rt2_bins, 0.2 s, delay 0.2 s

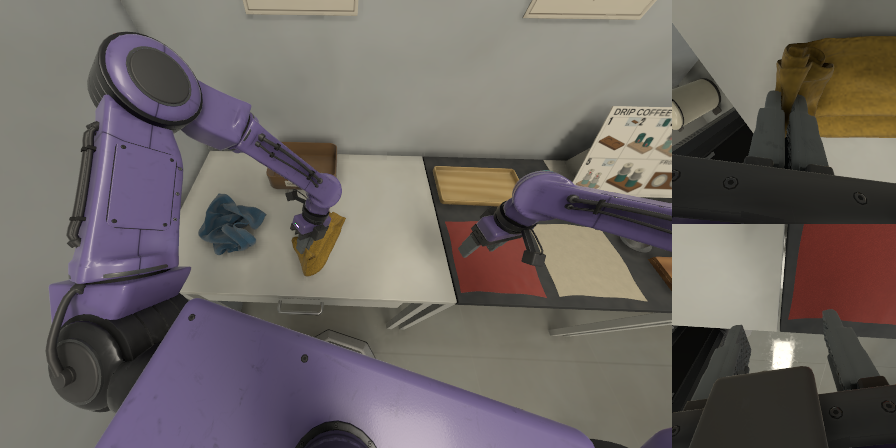R 461 -251 960, 0 0 -100, 50 -87 0, 64. L 368 199 876, -36 22 -91, 74 -52 -42, 8. Base. Head 17 58. Camera 117 21 1474, 51 15 -85, 29 -96 0

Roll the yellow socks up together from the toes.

0 128 128 128 128 128 128 80 138 121 116 141 151 142 243 128 128 128 128 128
